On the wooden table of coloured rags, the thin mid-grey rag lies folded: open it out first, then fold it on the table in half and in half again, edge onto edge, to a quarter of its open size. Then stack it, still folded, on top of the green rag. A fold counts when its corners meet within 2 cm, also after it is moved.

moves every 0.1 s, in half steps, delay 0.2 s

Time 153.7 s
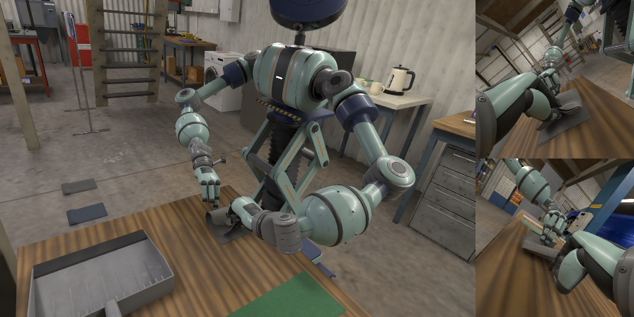C527 R492629412516583446523444420000t521544580i517547624m506544574r490540566e455583534 L509625394472587541549550429000t514463626i524451625m507449626r490457555e602580394

R522458476
R529478465
R527510470i500502501
R515538487
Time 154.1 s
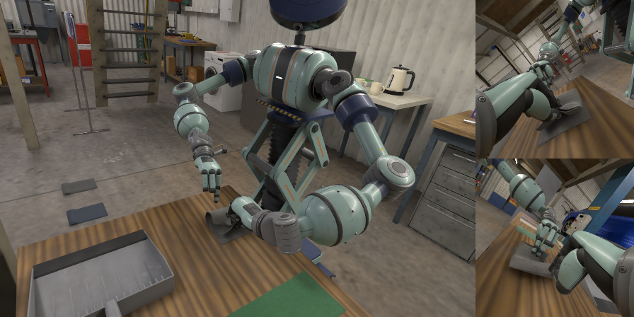C527 R493618409516583446523444420000t521544580i518545624m506544574r490540566e454576530 L509625394472587541549550428000t514463626i524451625m507449626r490457555e602580394

R508544500
R506532505
R503516506i499501500
hold
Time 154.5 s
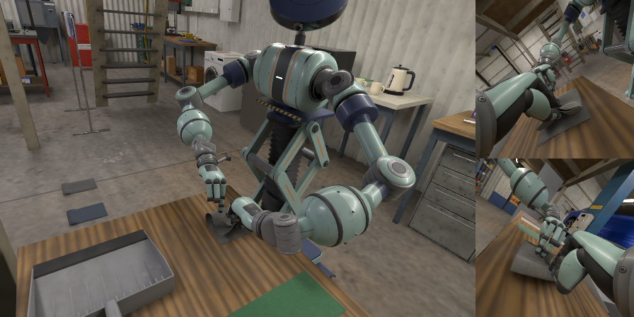C527 R497624404516583447523444420000t521544580i518547624m506544574r490540566e458580526 L509625394472587541549550429000t514463626i524451625m507449626r490457555e602580394

hold
hold
hold
R506502503i499503501
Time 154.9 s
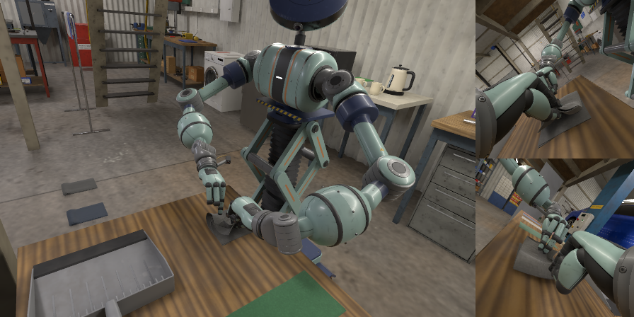C527 R496626404516583446523444420000t521544580i518546624m506544574r490540566e459581526 L509625394472587541549550429000t514463626i524451625m507449626r490457555e602580394

R506506503
R504508504i499504501
R504510504
R504512504i499503501
R503498503i499504501 L503498503
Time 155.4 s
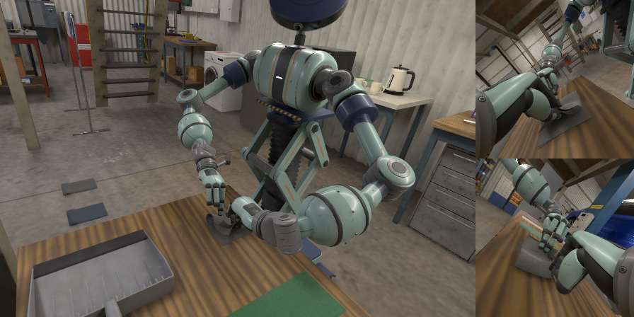C527 R496627404516583446523444421000t521544580i517547624m506544574r490540566e459582526 L509625394472587541549550429000t514463626i524451625m507449626r490457555e602580394

hold
hold
R506500503
Ri499504501
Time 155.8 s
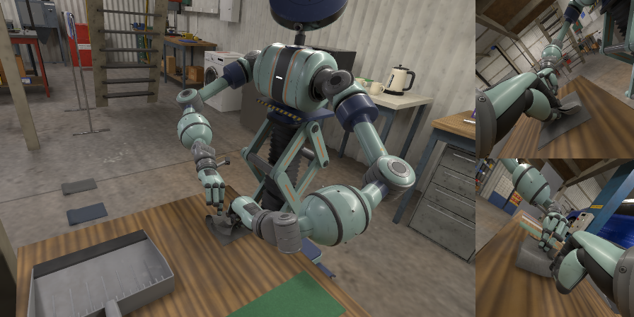C527 R496627405516583446523444420000t521544580i517548624m506544574r490540566e459582526 L509625394472587541549550428000t514463626i524451625m507449626r490457555e602580394

hold
R506500503
Ri499504501
R507502501
hold
R506502503i499504501
hold
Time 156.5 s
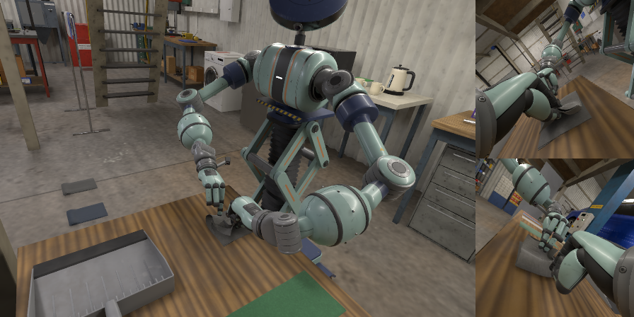C527 R496627404516583446523444420000t521544580i517548625m506544574r490540566e459582526 L509625394472587541549550429000t514463626i524451625m507449626r490457555e602580394

hold
Ri499503501 L506498497
L510498492
R506502503 L511498491
Ri500501500 L511498491
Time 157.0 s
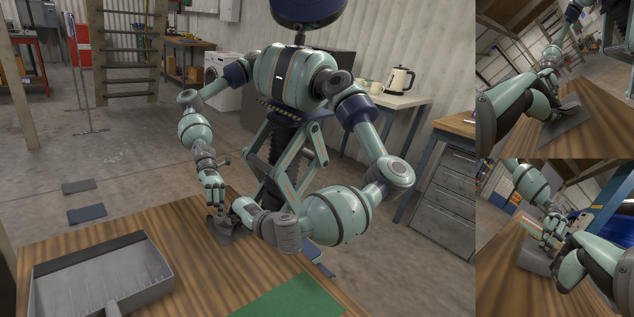C527 R496627404516583446523444420000t521544580i517550625m506544574r490540566e459582526 L509625393472587541549550429000t514463626i524451625m507449626r490457555e602580394

Ri500499499 L508498494
R504502501i500498499
Ri500497499
R504502504i500499500
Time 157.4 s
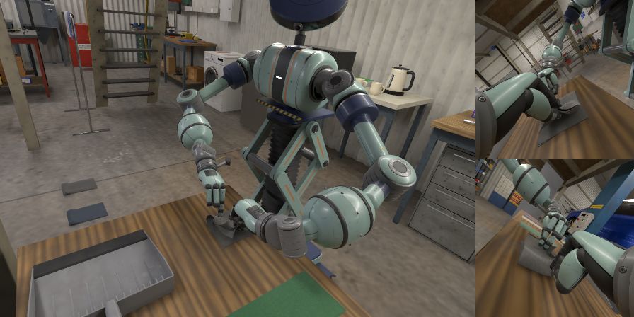C527 R496627404516583446523444420000t521544580i517551625m506544574r490540566e459582526 L511625391472587541549550429000t514463626i524451625m507449626r490457555e603580394

Ri500498500
Ri500497499
R506502503i501495499 L503498503
hold
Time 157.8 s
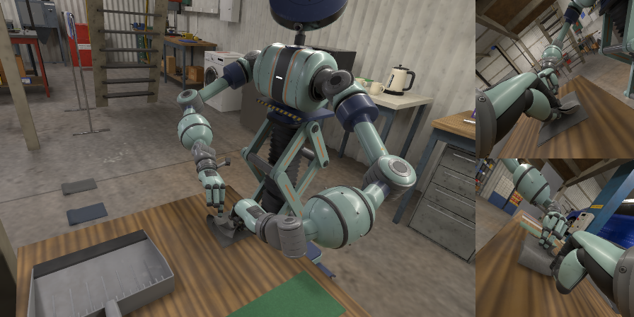C527 R496628404516583446523444421000t521544580i517551625m506544574r490540566e459582526 L511625391472587541549550429000t514463626i524451625m507449626r490457555e602580394

Ri501496499
hold
Ri500498499
R503504503
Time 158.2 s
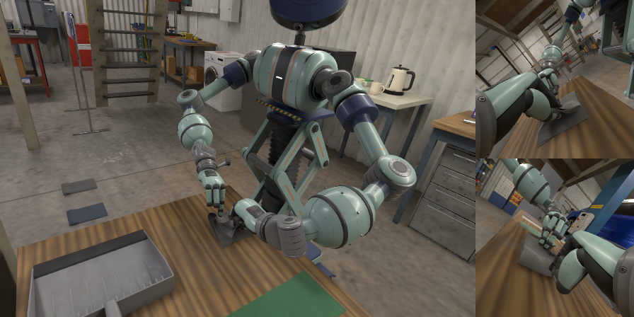C527 R496628404516583446523444421000t521544580i518547624m506544574r490540566e459582526 L511625391472587541549550429000t514463626i524451625m507449626r490457555e603580394

Ri500498499
R506502503
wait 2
L503496500510500507500
L504494498519500515500
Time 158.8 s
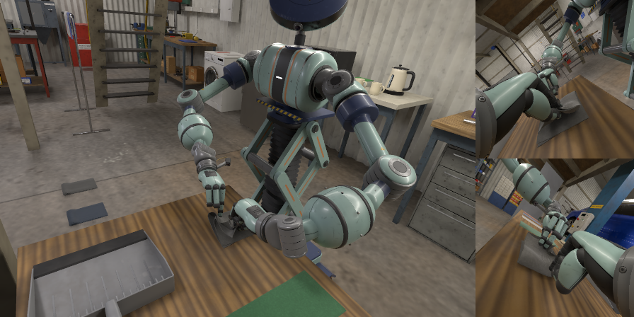C527 R496628404516583446523444421000t521544580i517547624m506544574r490540566e459582526 L511625391472587541549550429000t514463626i524451625m507449626r490457555e603580394

L504496501522500517500
L504494501522500515500
Ri500497499 L504496501522500515500
L503494500521500516500
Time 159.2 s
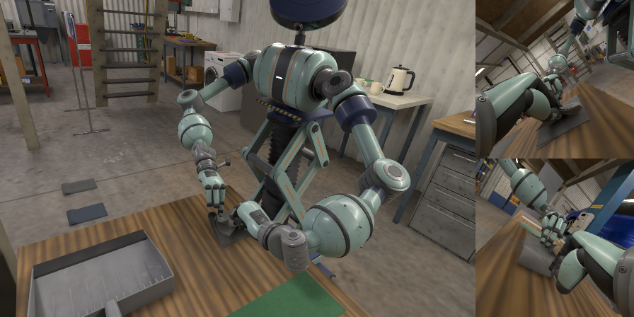C527 R496628404516583446523444421000t521544580i517547624m506544574r490540566e459582526 L511624391464577552543564436000t514463626i524451625m507449626r490457555e601583395

Ri500498499 L504496501513500509500
Ri500499499
hold
Ri500497499
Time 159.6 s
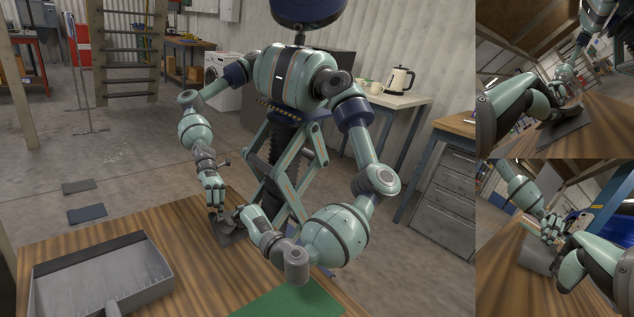C527 R496628404516583446523444421000t521544580i517547624m506544574r490540566e459582526 L511623391458567561538574445000t514463626i524451625m507449626r490457555e598588397

L503500503
R504504504i501495498 L503504503t502487496i499503499m499504497r500501502
L504506501t501499498i500492501m499493499r500501505
L511506491496500496500t501508499i500485500m499486499r500504507
Ri501495498 L519500479490500493500t501510499i501484500m499486500r500503507
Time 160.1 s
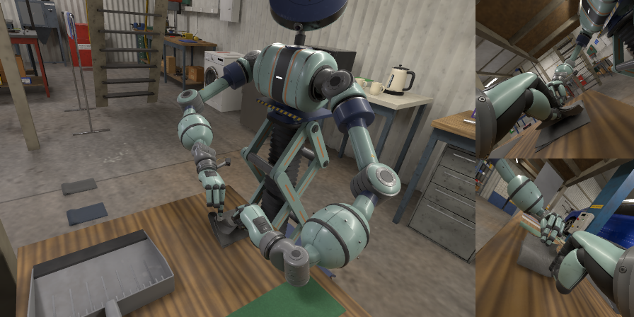C527 R496628404516583446523444421000t521544580i517546624m506544574r490540566e459583526 L511623391458567561538574445000t514463626i524451625m507449626r490457556e598588397

Ri501494498 L523494472481500488500i500488498m499490500r500501506
Ri501493497 L524488471475498483500t500504500i500494499m500497500
L517480481472498480500i499499500e499460480
Ri501497498 L511474494469500480500
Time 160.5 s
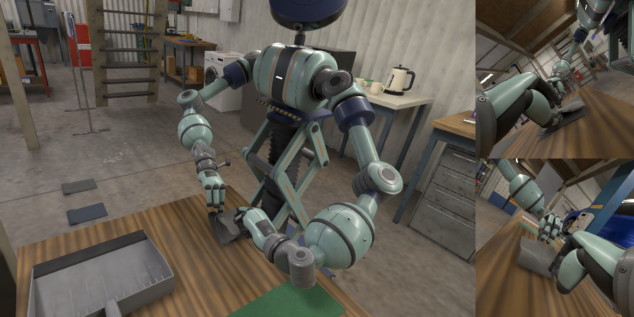C527 R496628404516583446523444421000t521544580i518544623m506544574r490540566e459583526 L514624387462574556541568439021t515471624i524436626m506435626r490461564e598585396

Ri500499499 L507468498469500480500
L503470500474500481500
Ri500498499 L501482501484500491500
Ri500497499 L503494503494500497500
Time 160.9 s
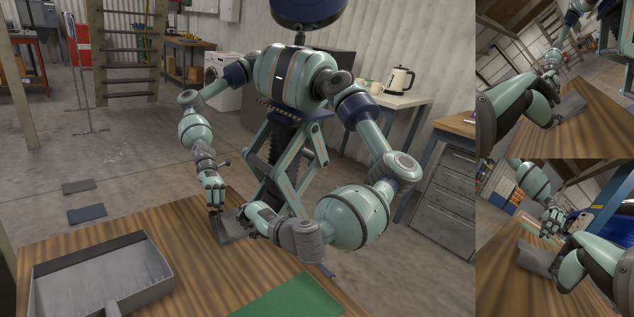C527 R496628404516583446523444421000t521544580i518542622m506544574r490540566e459583526 L517620383475589537550545426022t515472624i523435626m506435625r490460566e604575392

Ri501496498
hold
R504500504i501496498
R503488506i500496498
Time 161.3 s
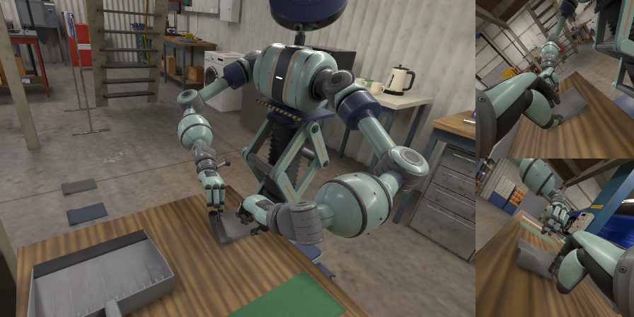C527 R496628404516583446523444421000t521544580i518542622m506544574r490540566e459583526 L517618382479593530552537423022t515472624i523435626m506435625r490460566e606572392

R502472507i500496498
R498458514i500498500
R494452522i498507504
R493456526i498509504
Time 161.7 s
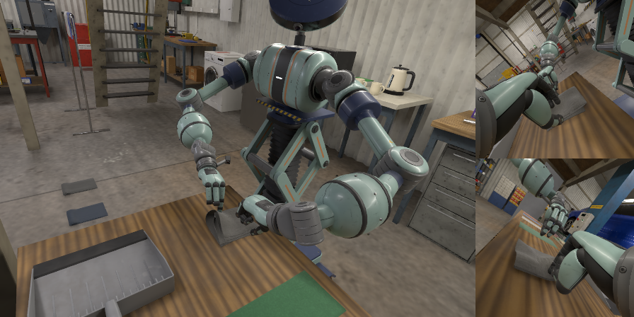C527 R496625405516583446523444420000t521544580i519538620m506544574r490540566e458581527 L517618382479593531552537423022t515472624i523435626m506435625r490460566e605573392

R493466526i499504502 L503498503
R498482517i500502501
hold
Ri500502501
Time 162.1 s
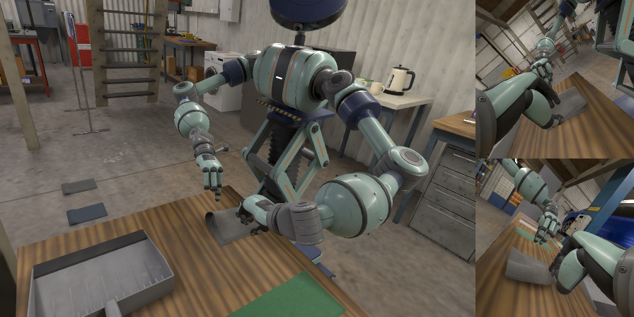C527 R493616409516583446523444420000t521544580i518545624m506544574r490540566e453575531 L517618382479593531552537423022t515472624i523435626m506435625r490460566e605573392

hold
R506498500501498501500 L504498504500496500500t500501500i500499500m500499500
R503498479506492503500 L506498511498486493500
R502498453510488504500 L511498518498474487500
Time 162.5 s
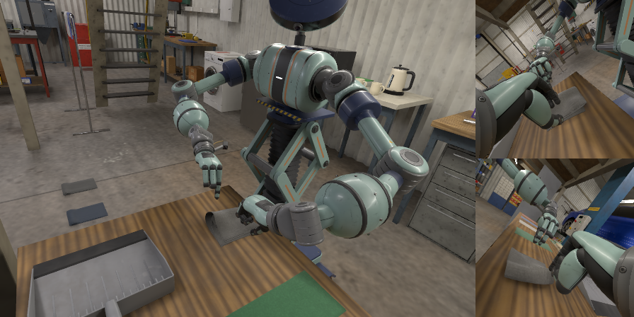C527 R493615410516583447523444420000t521544580i518547624m506544574r490540566e452574531 L517618382479593531553537423022t515472624i523435626m506435625r490460566e605573392

R497496438513486504500 L514498521498468487500
R494496435514486505500e583364370 L514498521498468487500
R494500438515486508500e602420385 L514498521497470486500
R505516447515486508500 L511496521497470486500
